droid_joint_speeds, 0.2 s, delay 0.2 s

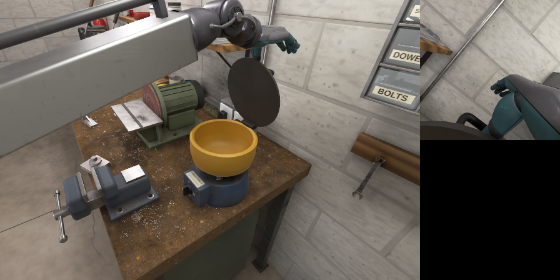R joints 39 103 321 -9 -34 9, 805 -627 396, 37 -37 -85, 60 -60 53, 93, tips 15 -10 122, 21 104 119, 4 105 123, -13 106 120, -28 102 98. Torso joints 688. Camera 176 -551 546, 81 12 -57, 17 -99 2

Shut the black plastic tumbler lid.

[-0.01, 0.02, -0.045, -0.03, 0.02, 0.01, 0.00, 0.000, 0.000, 0.000, 0.000, 0.000, 0.000, 0.000, 0.000, 0.000, 0.000, 0.000, 0.000, 0.000, 0.000, 0.000, 0.000]
